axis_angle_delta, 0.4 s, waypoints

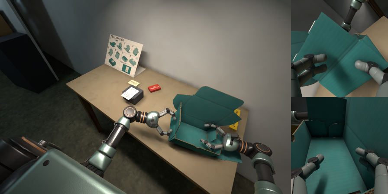R 559 -116 77, 6 99 -12, 99 -5 12, 74, tips 0 -43 146, 12 43 147, -12 52 146. L 496 51 146, 28 -95 -13, -58 -6 -81, 54, tips 0 40 130, 12 -32 131, -12 -32 131. Base. Camera 120 36 693, 63 30 -71, 43 -90 0

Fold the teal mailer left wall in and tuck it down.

right position: -0.5 0.3 -1.2; rotation: 0.54 0.83 0.11 4.3; gripper: 7.3; thumb: 0.0 -0.1 0.0; index: 0.0 0.1 0.0; middle: 0.0 -0.5 0.1
left position: -0.6 -1.3 -0.1; rotation: 0.57 -0.68 -0.47 25.0; gripper: 5.1; thumb: 0.0 -0.4 0.0; index: 0.0 0.0 0.0; middle: 0.0 0.0 0.0
base: 0.0 0.0 0.0
